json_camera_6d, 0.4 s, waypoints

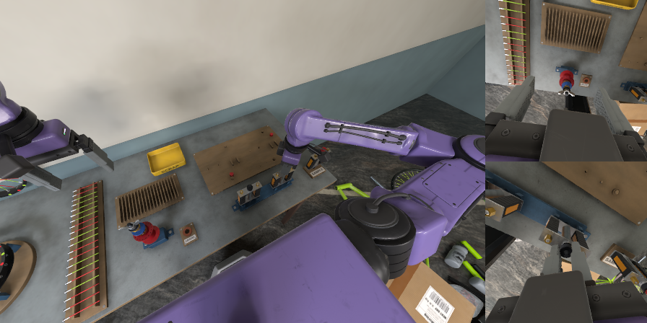R 157 25 589, 0 58 82, 37 -76 54, 19. L -357 27 360, 0 58 82, 89 -37 26, 94. Base. Head -27 55. Camera 621, 0 -58 -82
{"right": {"position": [0.157, 0.025, 0.589], "rotation": [-0.929, -0.300, 0.215, 0.369, -0.759, 0.536], "gripper": 0.019}, "left": {"position": [-0.357, 0.027, 0.360], "rotation": [-0.452, -0.727, 0.516, 0.892, -0.369, 0.262], "gripper": 0.094}, "base": [0.000, 0.000, 0.000], "head": [-0.470, 0.954]}

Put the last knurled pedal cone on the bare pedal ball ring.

{"right": {"position": [0.157, 0.026, 0.590], "rotation": [-0.049, -0.814, 0.579, 0.999, -0.042, 0.026], "gripper": 0.011}, "left": {"position": [-0.358, 0.025, 0.360], "rotation": [-0.452, -0.727, 0.516, 0.892, -0.369, 0.262], "gripper": 0.094}, "base": [-0.001, 0.000, 0.000], "head": [-0.470, 0.953]}
